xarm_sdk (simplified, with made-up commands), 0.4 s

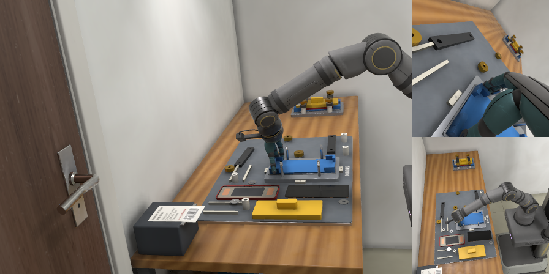R 520 -15 797, -8 0 -100, 0 -100 0, 81, tips 13 -12 103, 18 91 103, 3 89 106. Base. Camera 285 1287 1338, 30 -90 -31, -95 -27 -14
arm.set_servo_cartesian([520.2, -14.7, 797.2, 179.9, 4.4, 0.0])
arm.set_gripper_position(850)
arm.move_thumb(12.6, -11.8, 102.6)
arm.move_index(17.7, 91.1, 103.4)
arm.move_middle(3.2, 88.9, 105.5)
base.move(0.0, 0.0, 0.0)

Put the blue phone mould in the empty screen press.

arm.set_servo_cartesian([520.3, -14.9, 797.3, 179.9, 4.5, 0.0])
arm.move_thumb(12.0, -14.7, 101.7)
arm.move_index(17.7, 94.8, 102.0)
arm.move_middle(3.4, 92.5, 104.5)
base.move(-0.1, -0.1, 0.0)
